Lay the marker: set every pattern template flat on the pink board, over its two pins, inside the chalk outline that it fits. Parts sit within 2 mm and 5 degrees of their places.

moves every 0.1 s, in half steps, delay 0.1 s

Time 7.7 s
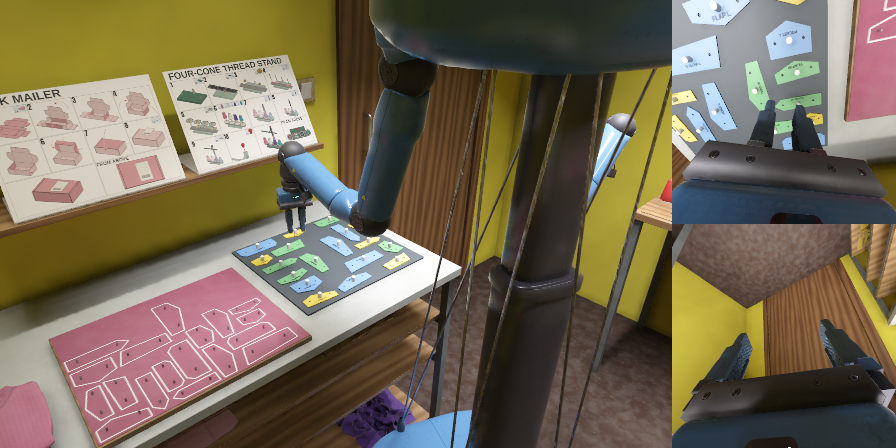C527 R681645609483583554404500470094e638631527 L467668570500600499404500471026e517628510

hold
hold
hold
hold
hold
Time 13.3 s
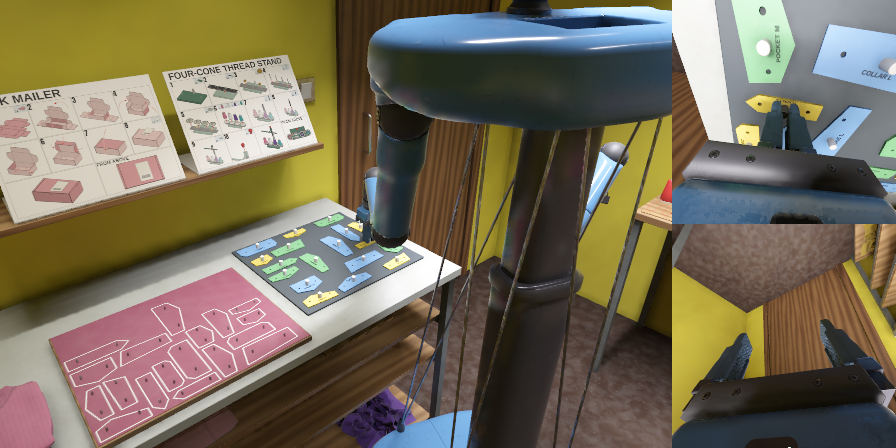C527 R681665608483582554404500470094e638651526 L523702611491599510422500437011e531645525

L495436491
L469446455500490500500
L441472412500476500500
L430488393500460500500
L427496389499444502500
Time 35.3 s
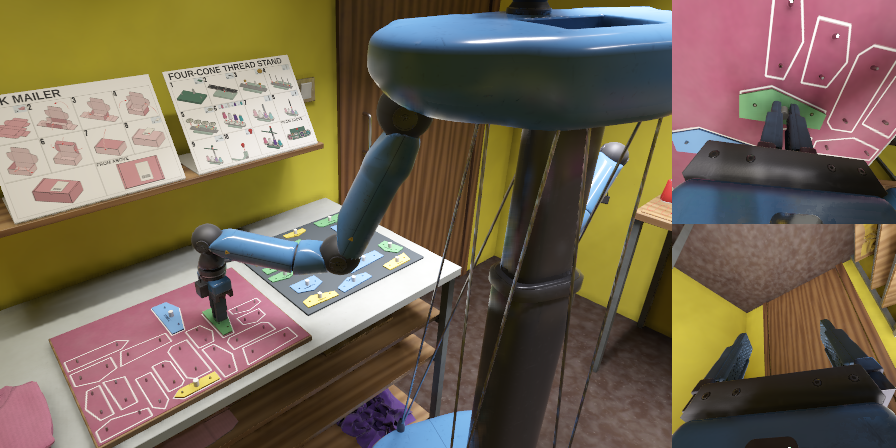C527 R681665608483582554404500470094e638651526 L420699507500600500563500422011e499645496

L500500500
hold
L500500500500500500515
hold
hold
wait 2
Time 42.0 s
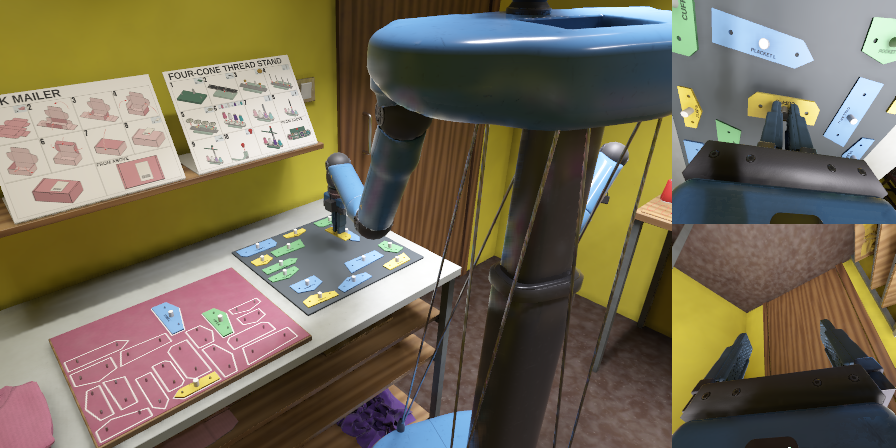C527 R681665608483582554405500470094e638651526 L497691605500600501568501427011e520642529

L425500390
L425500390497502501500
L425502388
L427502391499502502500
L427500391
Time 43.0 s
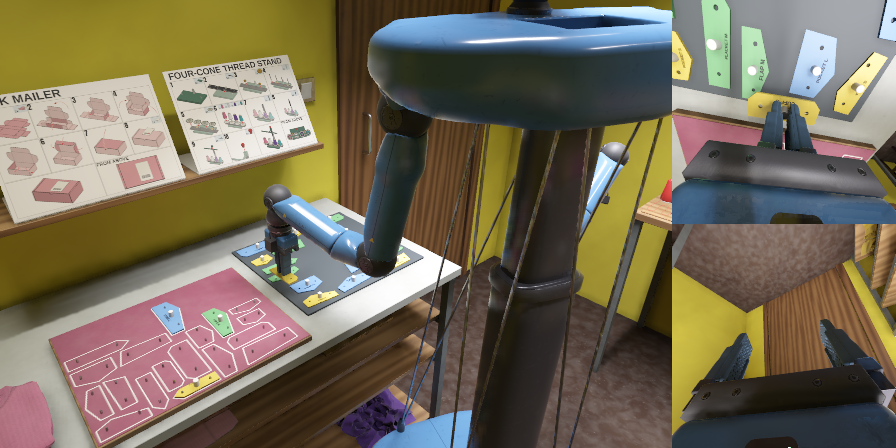C527 R681665608483582554404500470094e638651526 L456691545501600501566500425011e520650500

L425500390499502502500
L425502390
L425500388497502501500
L425500388
L425500390500502500500
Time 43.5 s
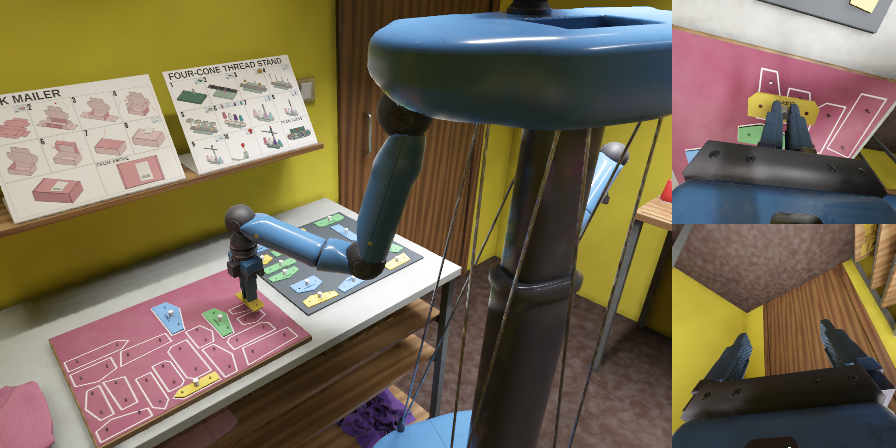C527 R681665608483582554404500470094e638651526 L436691515500600500565500424011e512649496

L423500389500502500500
L424500388
L425500388497502501500
L425498390
L425498390499502502500
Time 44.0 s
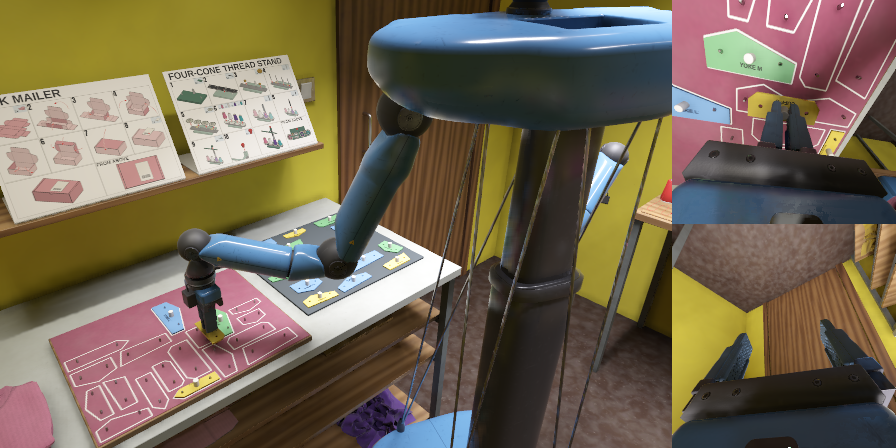C527 R681665608483582554405500470094e638651526 L416691485501600500563500423011e495643489

L430506397
L440516410
L460514440
L482506475
hold
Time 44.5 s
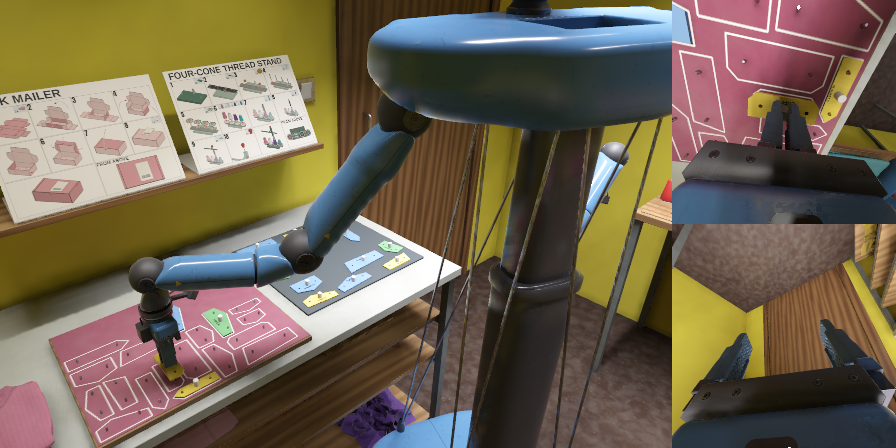C527 R681665607483582554405500470094e638651526 L400693460501600501563500422011e477632479

hold
L502500501500502500500
L500510500
L500520500
L500524500
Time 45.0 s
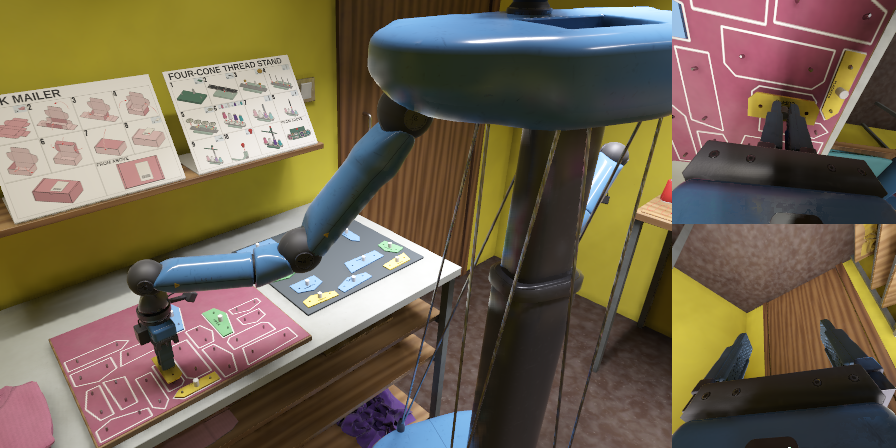C527 R681665608483582554404500470094e638651526 L400694460500600500562500422011e477631478

L502524501
L500514500
hold
hold
hold
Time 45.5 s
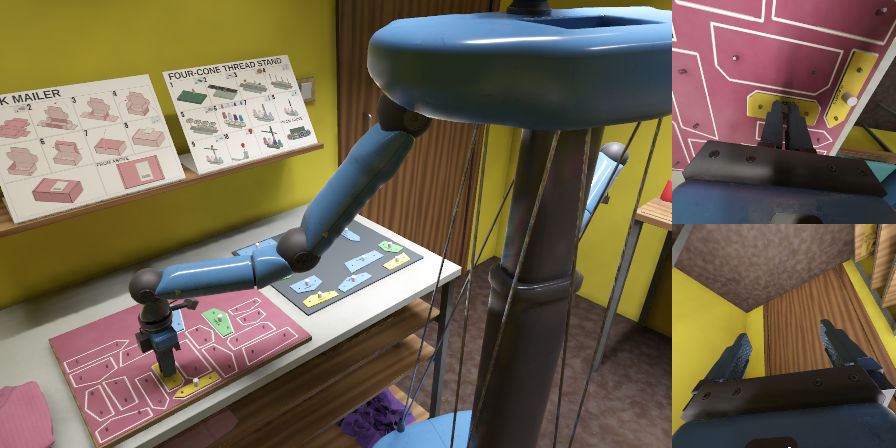C527 R681665608483582554404500470094e638651526 L400699460500600500562500422011e477631478

hold
L500500500500502500515
hold
L500500500500500500500
hold
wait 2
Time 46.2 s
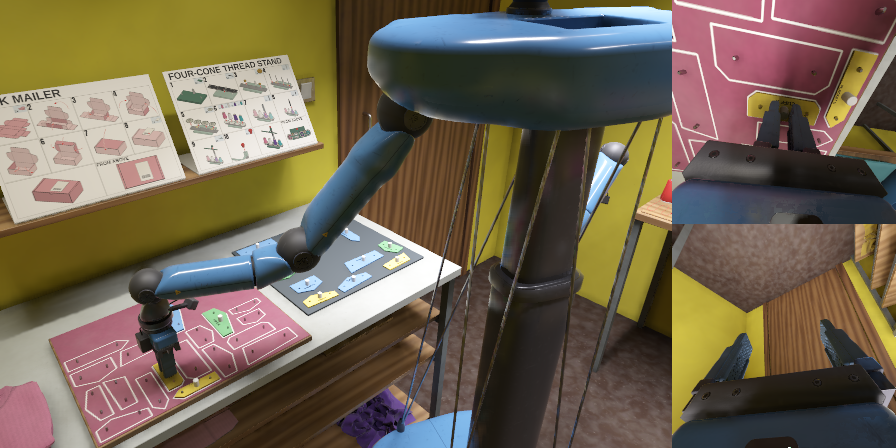C527 R681665608483582554404500470094e638651526 L399699460500600500562500421023e477631478

hold
hold
L500474500
L503454508
L520464552499506502500
L538486596499512502500
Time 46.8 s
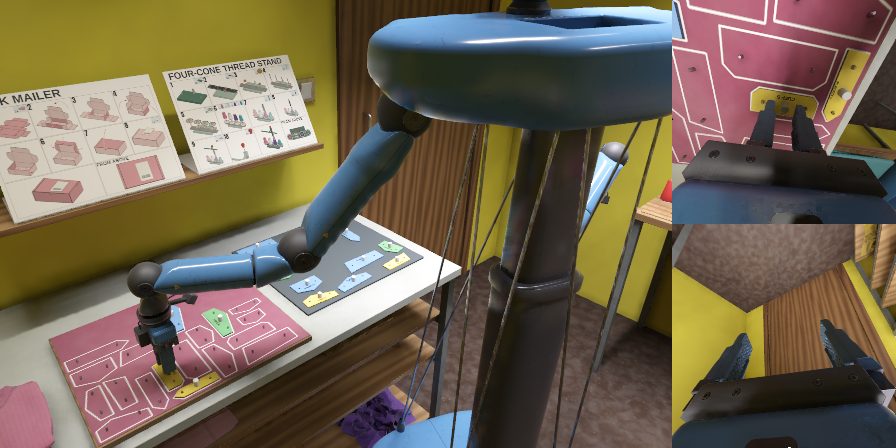C527 R681665608483582554404500470094e638651526 L400694460500600500562500421026e477632479

L544496618497522503500
L543500620496530505500
L544502618497534507500
L544500618497534507500
L544500618498534506500
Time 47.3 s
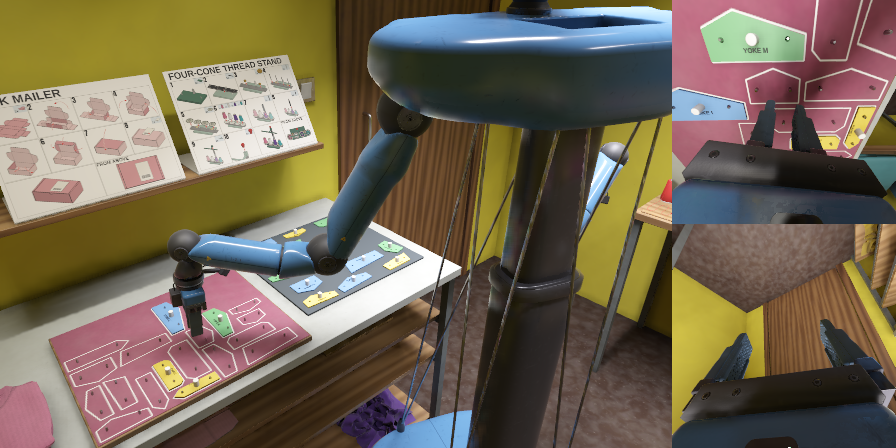C527 R681665608483582554404500470094e638651526 L411692491495600498542500409026e493642492

L542500617500534506500
L542500617500534506500
L543500620500532506500
L541500619501532507500
L542500617501534507500
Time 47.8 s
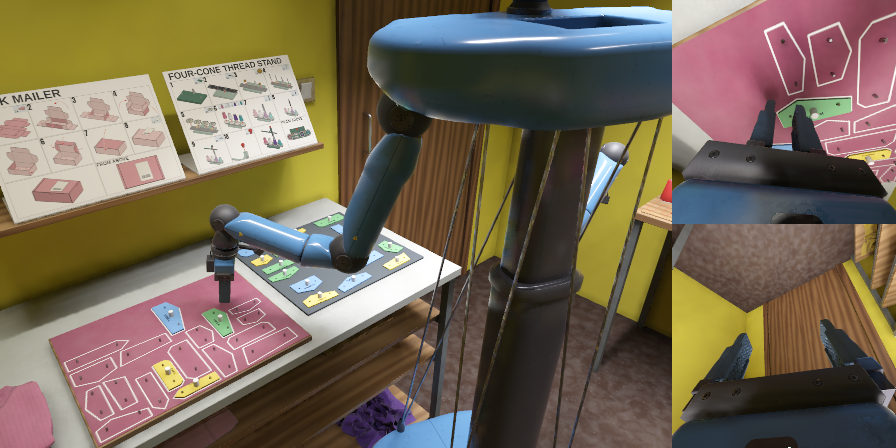C527 R681665608483582554404500470094e638651526 L422692523488599498512499401026e505647500

L541500619501534507500
L543500620501534507500
L543500620503534508500
L541500619503534508500
L540498621503532508500
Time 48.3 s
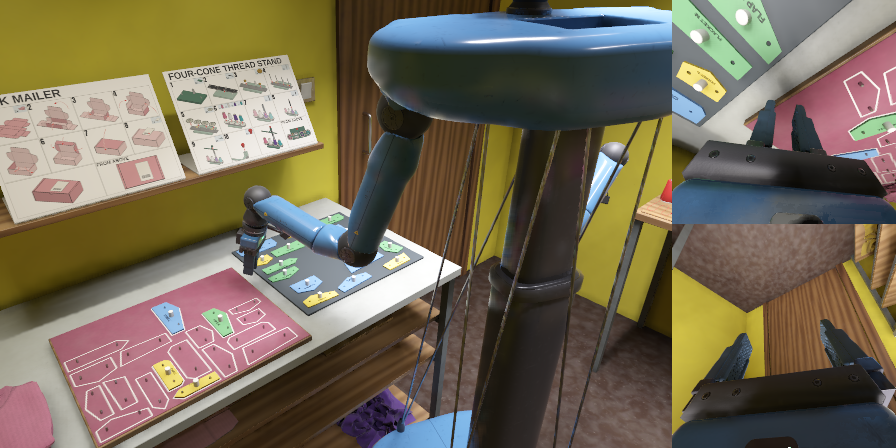C527 R681665608483582554404500470094e638651526 L434692556480598504479499402026e510647508

L542498622504532506500
L543500620504534506500
L543498620504534506500
L542498622506534507500
L542498622507534505500
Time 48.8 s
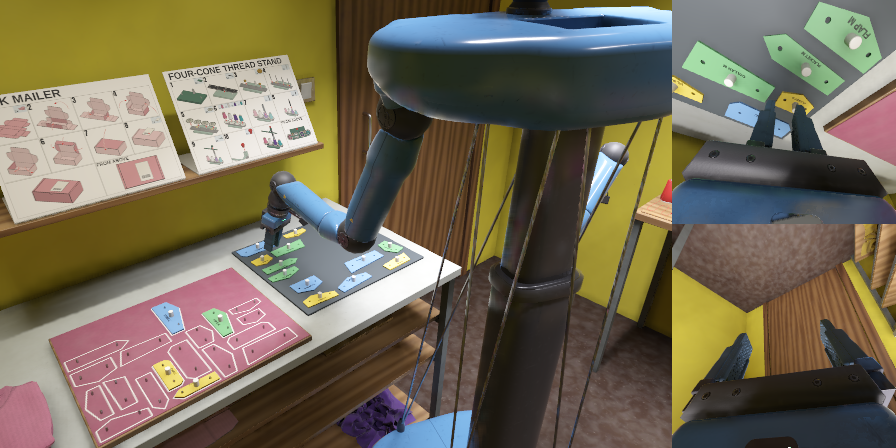C527 R681665608483582554404500470094e638651526 L446692590476596513450499414026e509644520

L543498620507534505500
L542500617507532505500
L537508607507528505500
L531514587505524504500
L517512548504514502500
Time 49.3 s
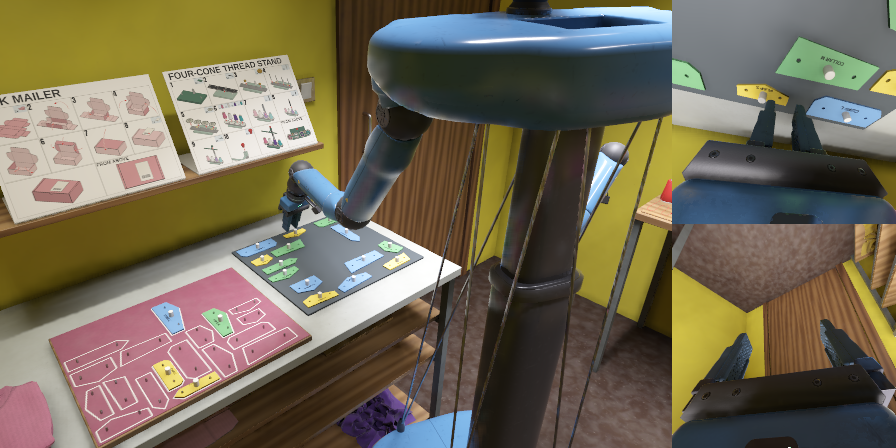C527 R681665608483582554404500470094e638651526 L458693622477594525426500433026e508635537

L505504515
hold
hold
L499498497500500500500
L498502499
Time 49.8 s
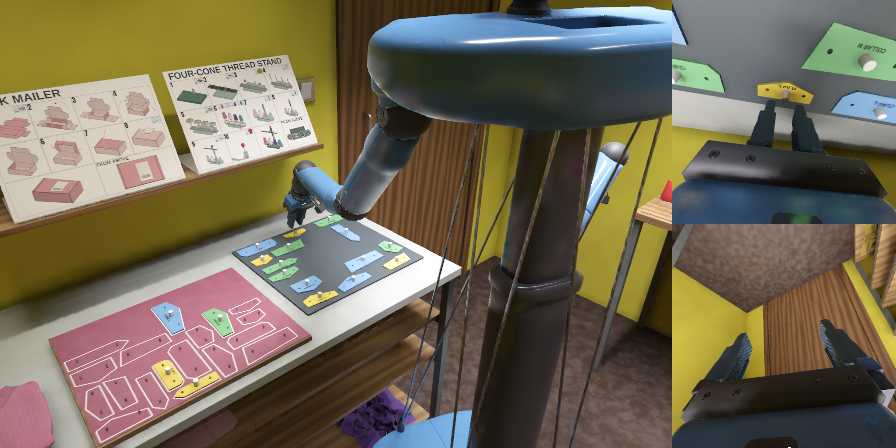C527 R681665608483582554404500470094e638651526 L460694629478594528422500437026e508633541

L500516500
L500528500
L501528498
L498522499
hold
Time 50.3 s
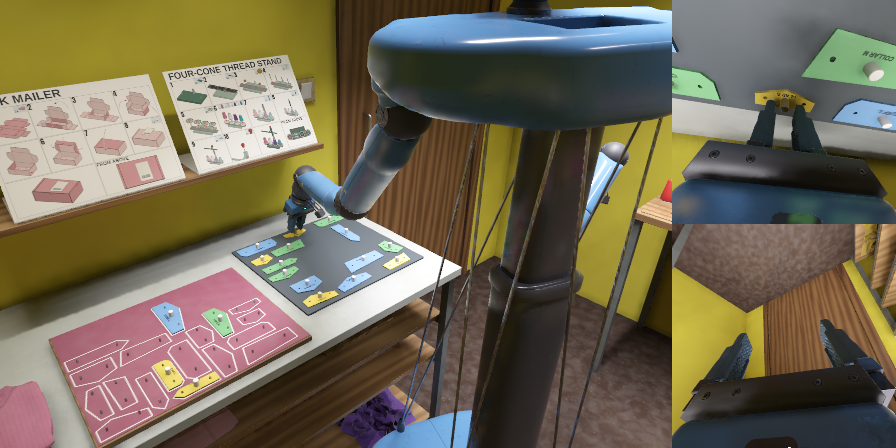C527 R681665608483582554404500470094e638651526 L460699628478594527422500438026e508633541

L500502500
hold
L501500498500500500474
hold
L500498500
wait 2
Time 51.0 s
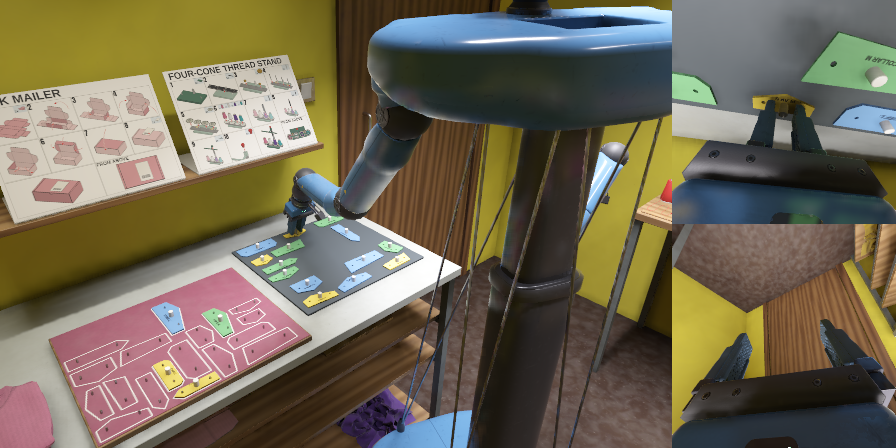C527 R681665608483582554404500470094e638651526 L460701628478594527422500438019e508632541

hold
hold
hold
L500466500
L498438490
L486446446
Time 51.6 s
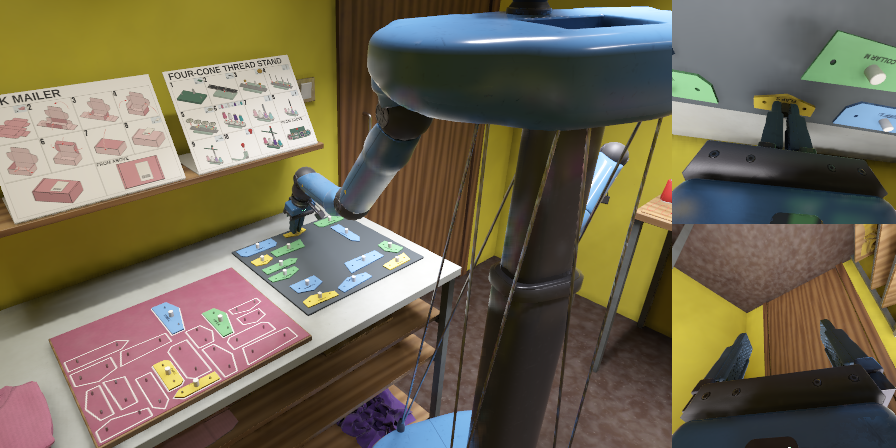C527 R681665608483582554404500470094e638651526 L460698629478594528422500438010e508633541

L474472398
L468488374
L469498372
L467502371
L468502374
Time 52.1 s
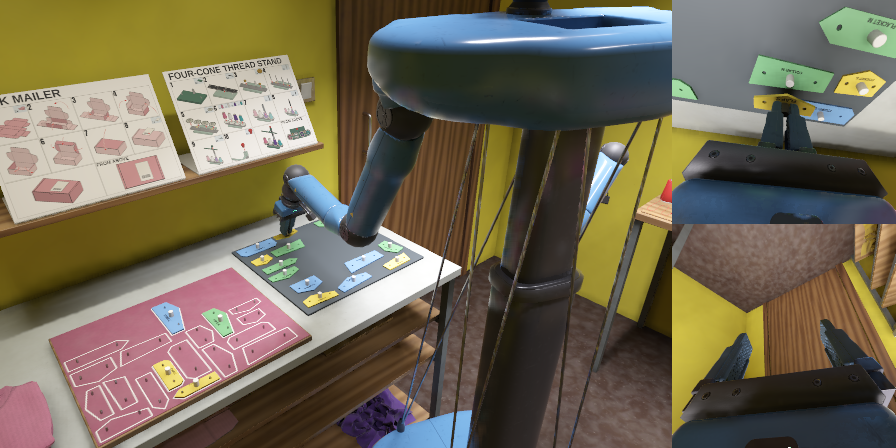C527 R681665608483582554404500470094e638651526 L454690603478593528422500438010e512644521

L468502376
L468502374
L468502374
L468502374
L468502374
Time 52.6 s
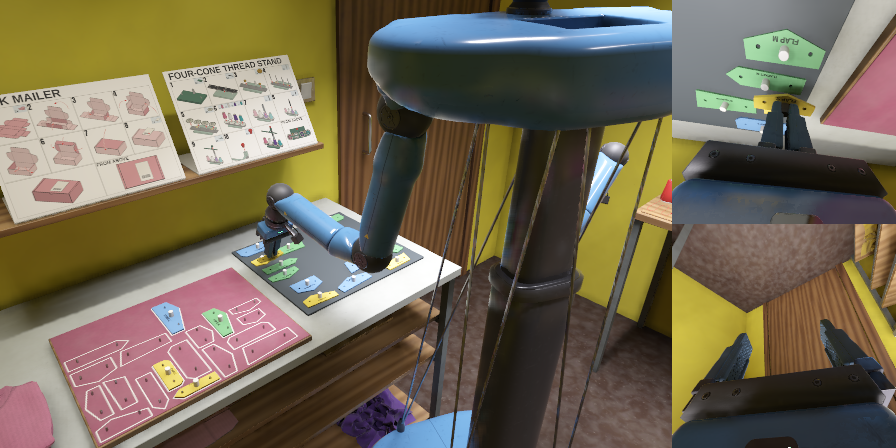C527 R681665608483582554404500470094e638651526 L445690569478593528422500438010e519649503

L468502376
L468500376
L469502378
L472512391
L477520410
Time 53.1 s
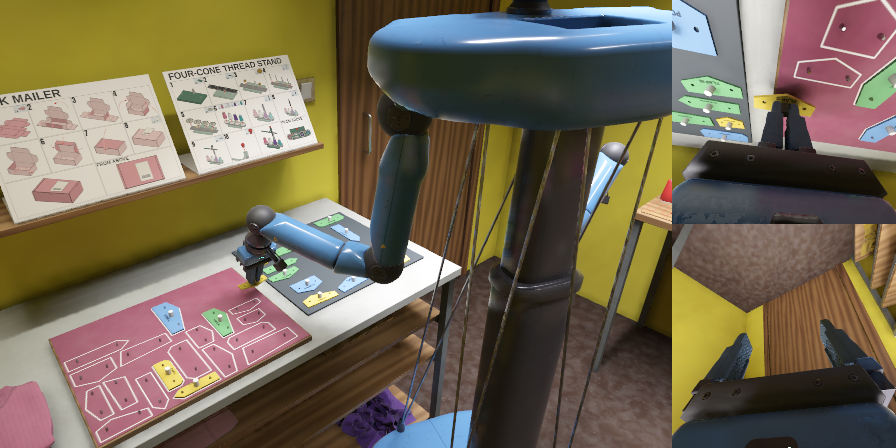C527 R681665608483582554404500470094e638651526 L437690535478593528422500438010e524651494

L487516449
hold
L498500499
hold
hold
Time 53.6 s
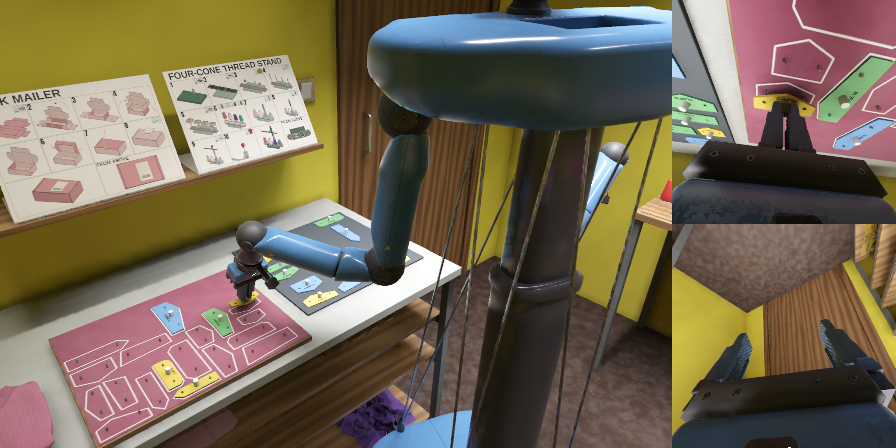C527 R681665608483582554404500470094e638651526 L433693523478594527422500438010e524651493

hold
hold
L499498497
hold
hold
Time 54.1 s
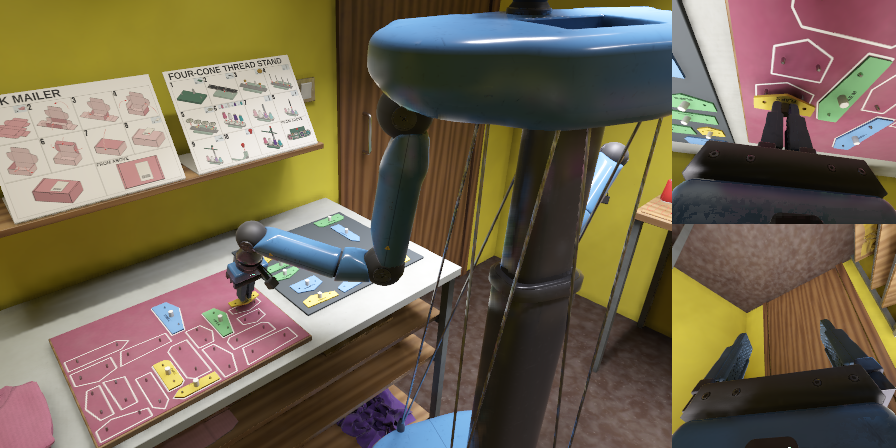C527 R681665608483582554404500470094e638651526 L433693522478594527422500438010e524651493

hold
L501512503
L500522504
L501526503
L502524501
L500514500
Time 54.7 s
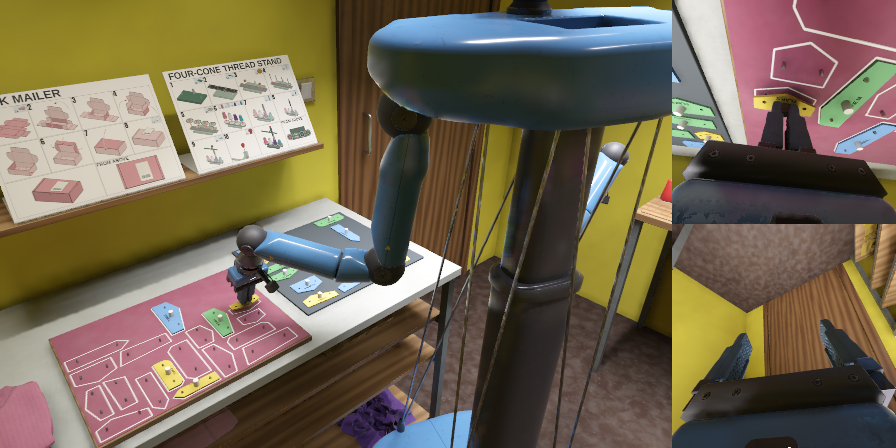C527 R681665608483582554404500470094e638651526 L433697523478594527422500438010e524651493

hold
hold
L500500500500498500515
hold
L500500500500500500500
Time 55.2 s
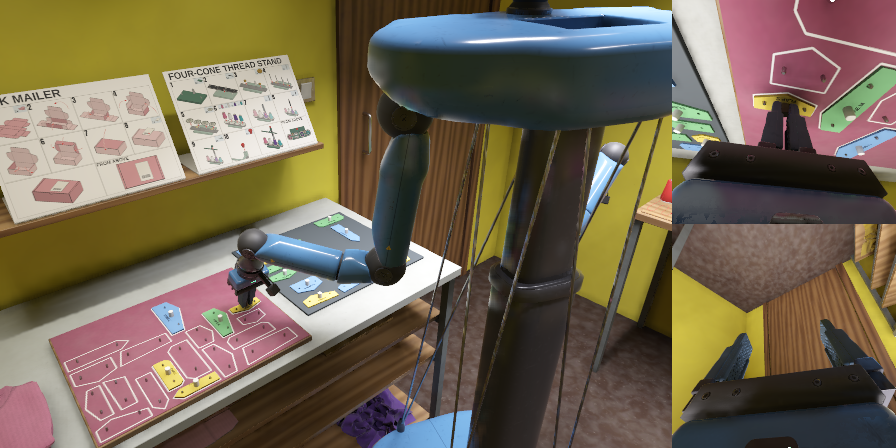C527 R681665608483582554404500470094e638651526 L433698523478594527422500437010e525651493

hold
L500500500
hold
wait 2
L500474500
L503454508
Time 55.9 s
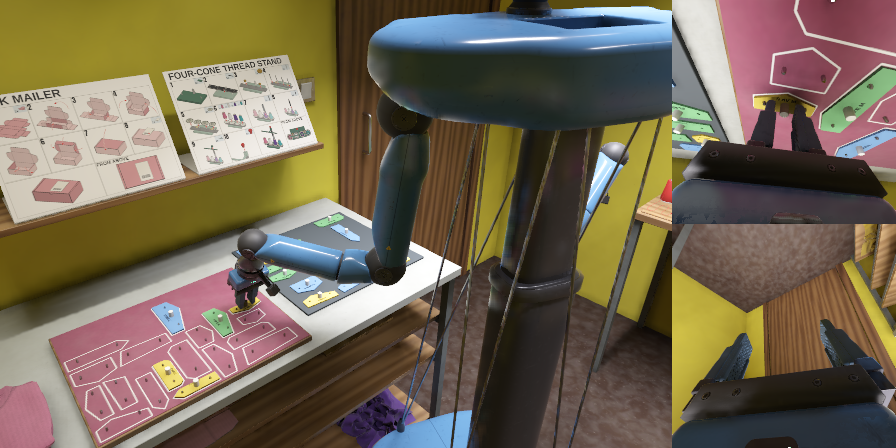C527 R681665608483582554404500470094e638651526 L434698523478594527422500437025e525651493

L522466551500504500500
L541486598500510500500
L552498619502516501500
L553500622504522502500
L554500620504526502500
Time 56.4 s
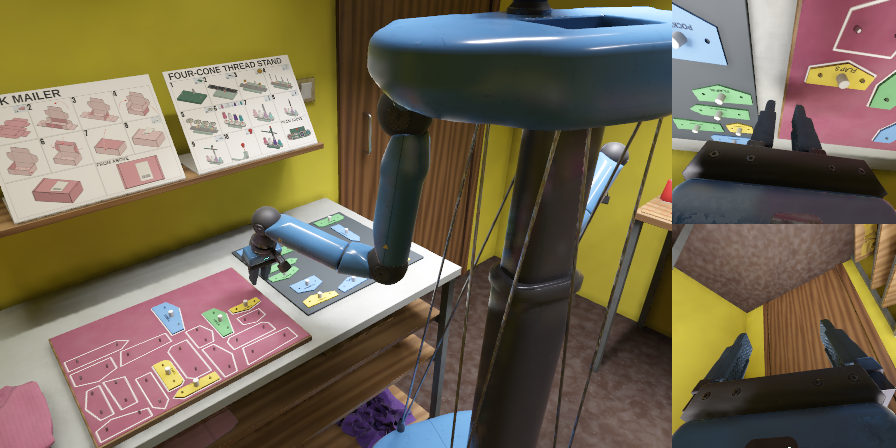C527 R681665608483582554404500470094e638651526 L442692544480593530417499444025e526651494

L553498622504526502500
L553500622504524500500
L553500622504524500500
L553500622504526502500
L555500623504526502500
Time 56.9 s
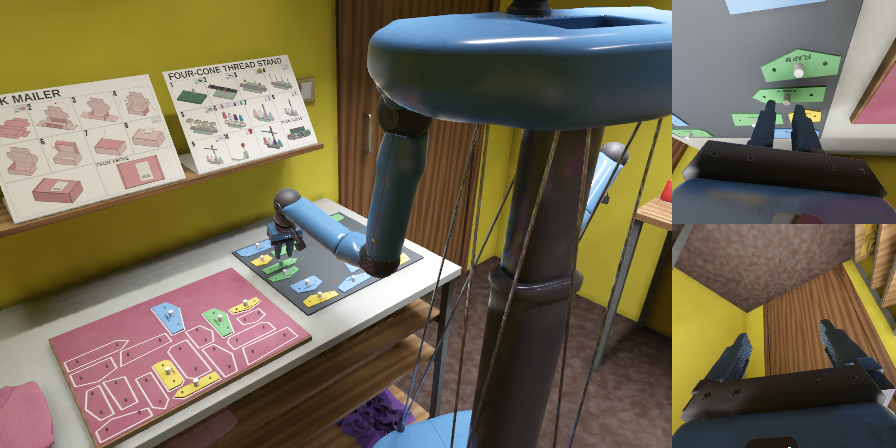C527 R681665608483582554404500470094e638651526 L457692577486592536406500465025e522650500

L554498620504526500500
L554498620503526499500
L553498622504524500500
L553498622504524500500
L554498620504526500500
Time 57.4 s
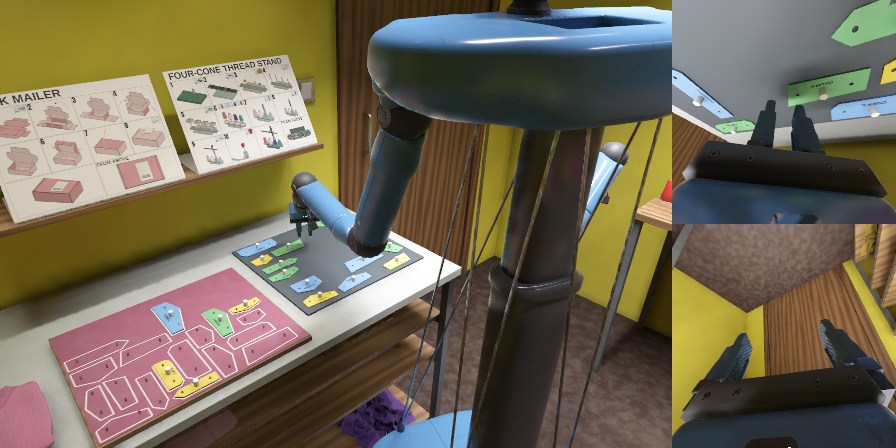C527 R681665608483582554404500470094e638651526 L471692611495591541401500488025e516646517

L555498623504526500500
L553500622503526499500
L553500618503524499500
L546506602504520500500
L536516585504518500500
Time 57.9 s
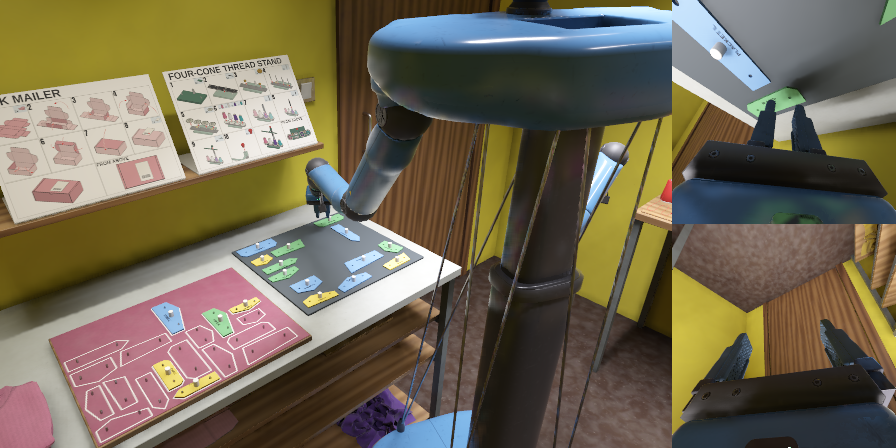C527 R681665608483582554404500470094e638651526 L486692643505590543401500511025e512634541

L520512550
L506502516502504501500
hold
hold
hold
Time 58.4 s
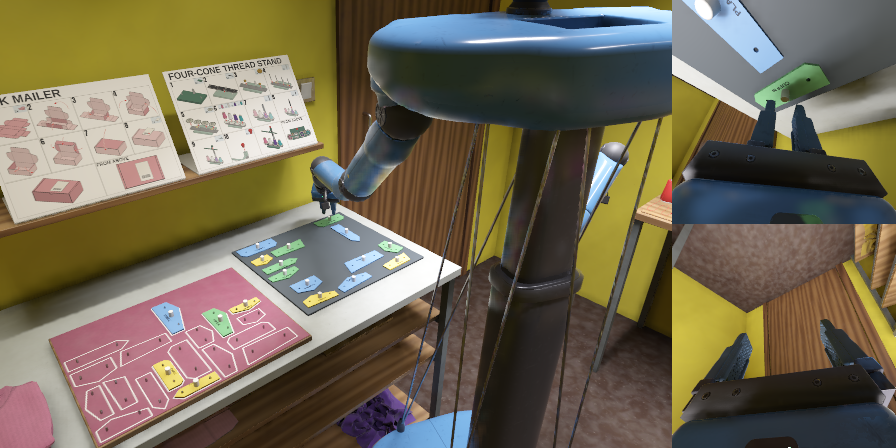C527 R681665608483582554404500470094e638651526 L490694652508590544402500518025e511625553

hold
L501516503
L501530503
L502530501
L500522500
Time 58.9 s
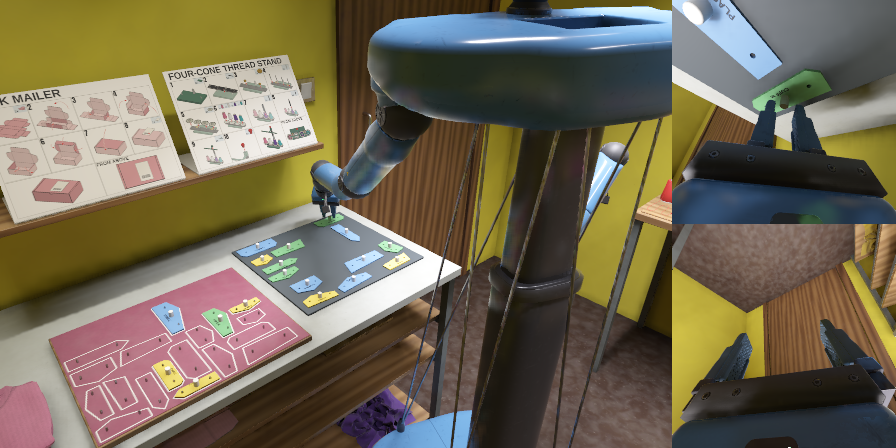C527 R681665608483582554404500470094e638651526 L490698652508590544402500518025e511623554

L500510500
hold
hold
L501500498498500499475
hold
hold
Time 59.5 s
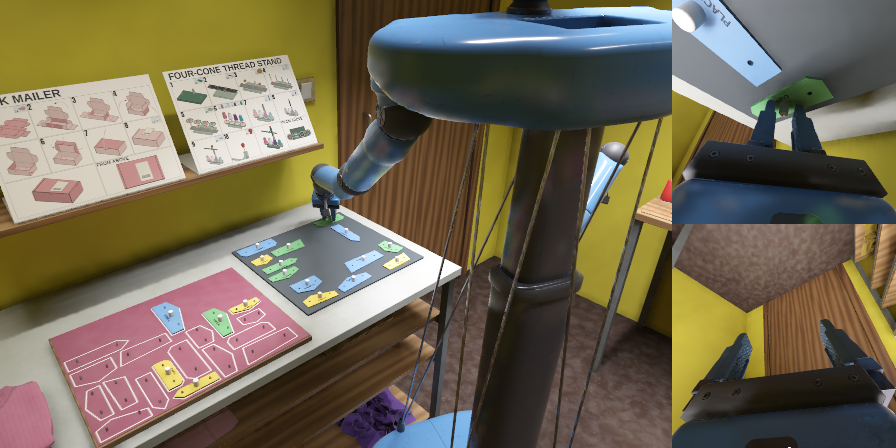C527 R681665608483582554404500470094e638651526 L490701652508590543402500518025e510621556

hold
hold
hold
hold
hold
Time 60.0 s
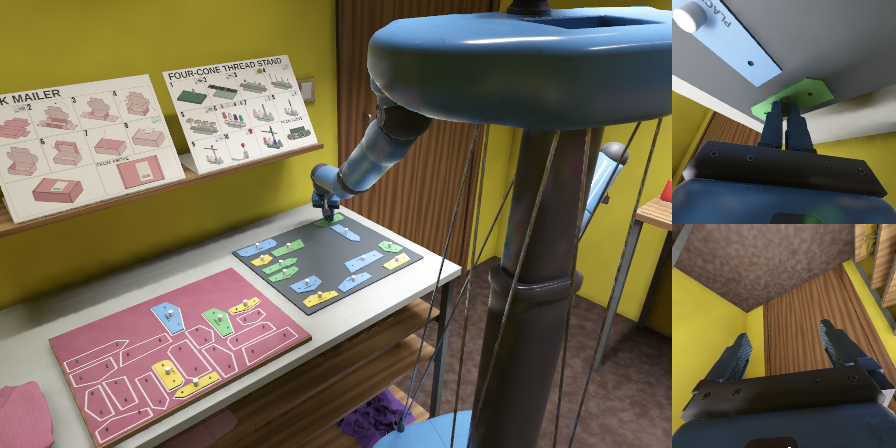C527 R681665608483582554404500470094e638651526 L490701652508590543402500518011e510621556

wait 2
L508470492
L515442480
L501448451500492500500
L480468420500482500500
L465484398500466500500
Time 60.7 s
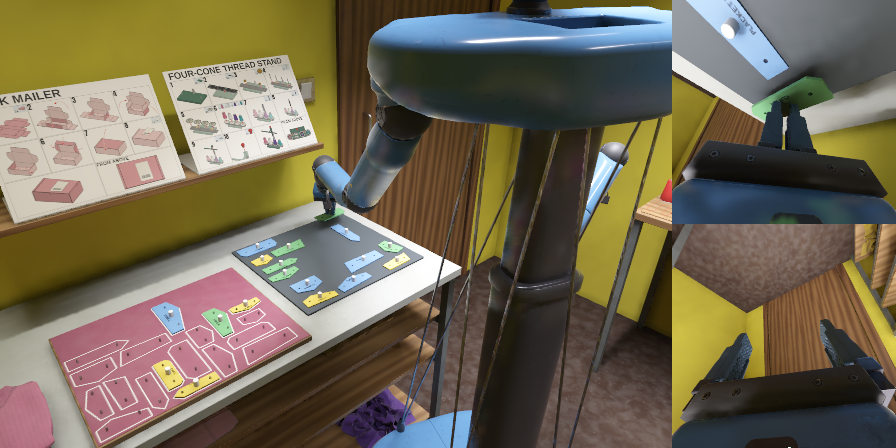C527 R681665608483582554404500470094e638651526 L491691645506590544401500514011e513630547

L456494388500446500500
L452500382500430500500
L451500380500424500500
L451500380500424500500
L453502378500426500500
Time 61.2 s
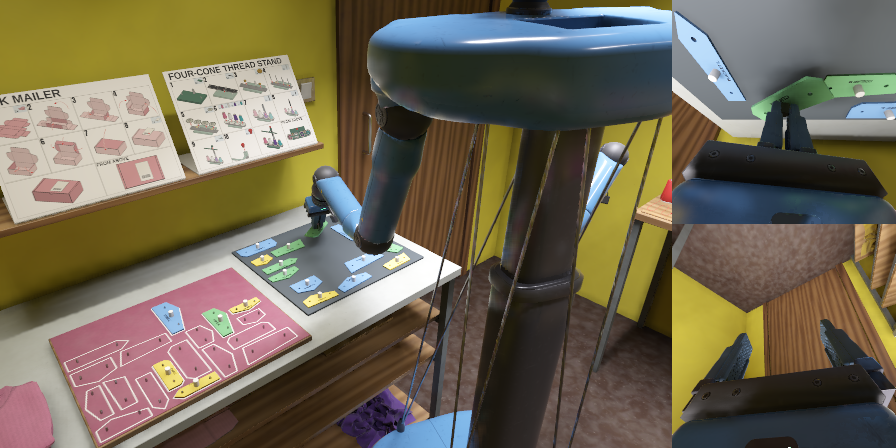C527 R681665608483582554404500470094e638651526 L479689614482590540409500458011e520646520

L452502376500426500500
L452502376499424502500
L455502375497424501500
L455500375498424499500
L455500375500424500500
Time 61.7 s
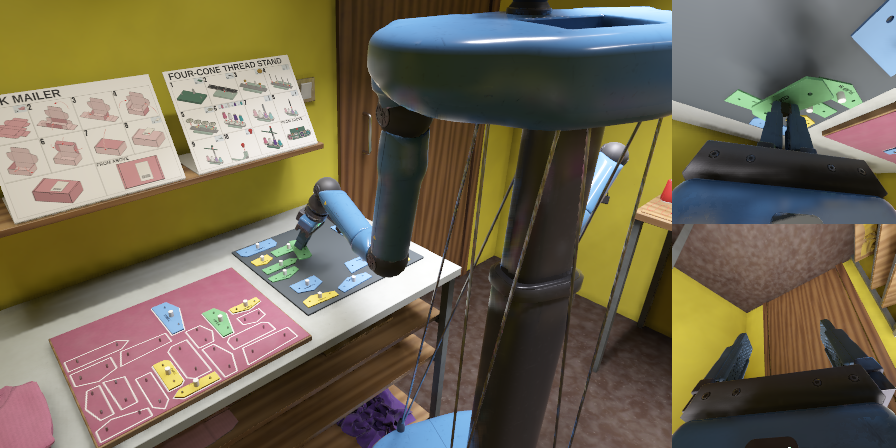C527 R681665608483582554404500470094e638651526 L466690580460590519458500409011e527651501

L458502374499424502500
L460502373497424501500
L460500373498424499500
L462500373500424500500
L463500376499426502500
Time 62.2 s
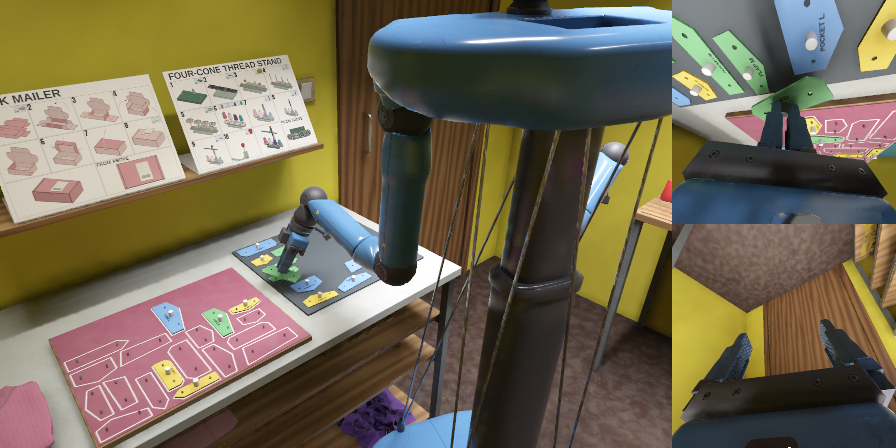C527 R681665608483582554404500470094e638651526 L455690546458590488527500404011e531651493

L464500374497426501500
L466500375498424499500
L466500375498424499500
L465500377498424499500
L468504385499430502500
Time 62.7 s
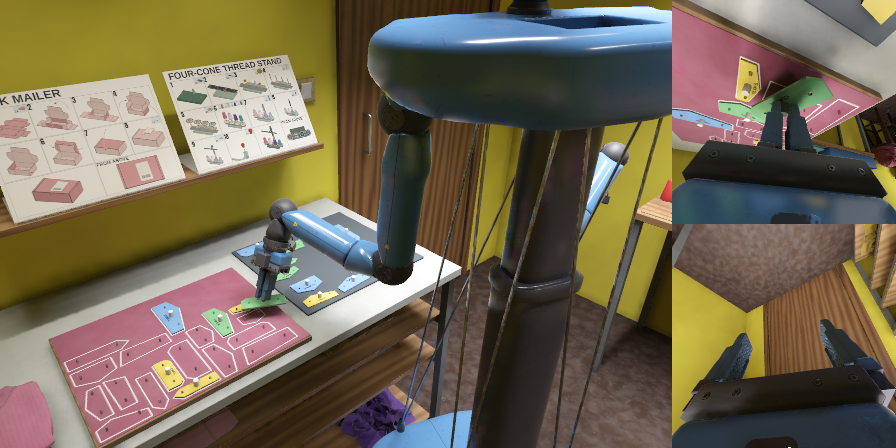C527 R681665608483582554404500470094e638651526 L446690512476590464583500445011e529651494

L475514400499438502500
L483518428498454499500
L491510466498478499500
hold
hold
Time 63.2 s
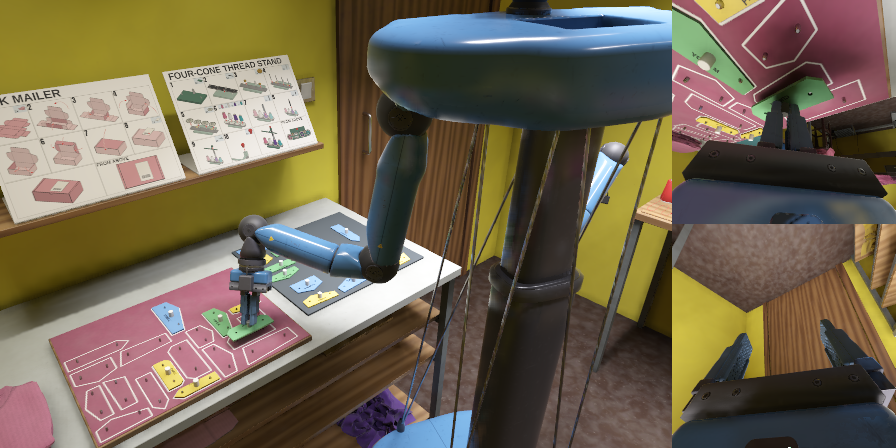C527 R681665608483582554404500470094e638651526 L441693493493590456598499482011e521650495

hold
hold
L498510499
L499522497
L501526498
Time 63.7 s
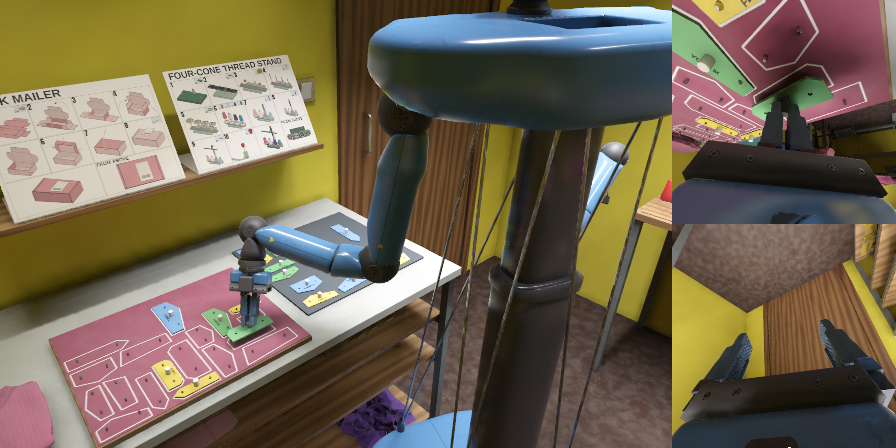C527 R681665608483582554404500470094e638651526 L441694493492590456598500482011e521650495

L502524501
L500514500
hold
hold
hold
L500500500500500500515
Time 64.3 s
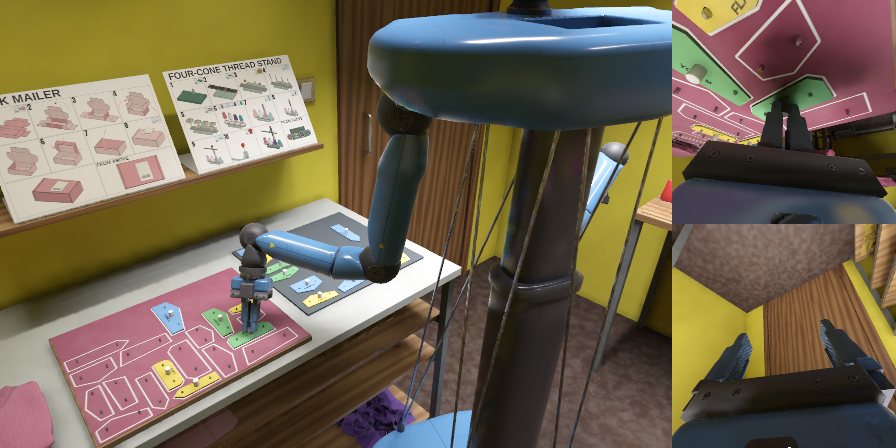C527 R681665608483582554404500470094e638651526 L441698493492590456598500482011e522651495

hold
hold
hold
hold
hold
L500474500
